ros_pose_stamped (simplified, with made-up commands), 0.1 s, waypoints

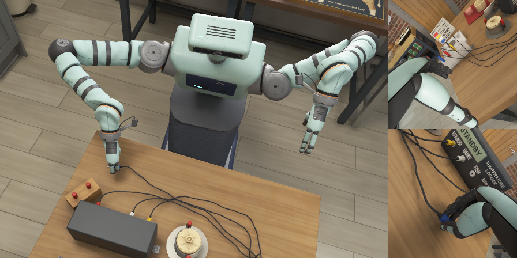R 536 -246 30, 0 0 -100, 97 25 0, 7, tips 12 29 104, 19 48 105, 5 49 105. L 418 308 275, 0 0 -100, -100 0 0, 81, tips 13 10 103, 18 -89 104, 3 -90 105. Base. Camera 1040 31 1110, -56 -4 -83, -21 97 9
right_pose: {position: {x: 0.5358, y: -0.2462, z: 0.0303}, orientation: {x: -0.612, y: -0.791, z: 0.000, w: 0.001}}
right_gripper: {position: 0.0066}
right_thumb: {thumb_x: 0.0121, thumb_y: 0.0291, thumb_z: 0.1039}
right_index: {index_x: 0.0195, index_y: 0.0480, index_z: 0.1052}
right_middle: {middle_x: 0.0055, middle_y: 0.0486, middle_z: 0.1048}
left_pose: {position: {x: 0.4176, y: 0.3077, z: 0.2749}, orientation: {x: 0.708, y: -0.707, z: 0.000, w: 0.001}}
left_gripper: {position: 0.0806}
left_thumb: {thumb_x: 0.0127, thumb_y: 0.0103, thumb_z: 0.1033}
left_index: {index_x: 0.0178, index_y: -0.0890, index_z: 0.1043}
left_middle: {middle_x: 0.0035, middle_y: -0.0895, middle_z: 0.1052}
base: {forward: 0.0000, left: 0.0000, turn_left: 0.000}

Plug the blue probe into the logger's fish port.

right_pose: {position: {x: 0.5488, y: -0.2394, z: 0.0473}, orientation: {x: -0.526, y: -0.850, z: -0.001, w: 0.000}}
right_gripper: {position: 0.0000}
right_thumb: {thumb_x: 0.0192, thumb_y: 0.0691, thumb_z: 0.0762}
right_index: {index_x: 0.0157, index_y: 0.0255, index_z: 0.0931}
right_middle: {middle_x: 0.0035, middle_y: 0.0290, middle_z: 0.0924}
left_pose: {position: {x: 0.4181, y: 0.3086, z: 0.2743}, orientation: {x: 0.708, y: -0.707, z: 0.000, w: 0.001}}
base: {forward: -0.0001, left: 0.0001, turn_left: 0.000}
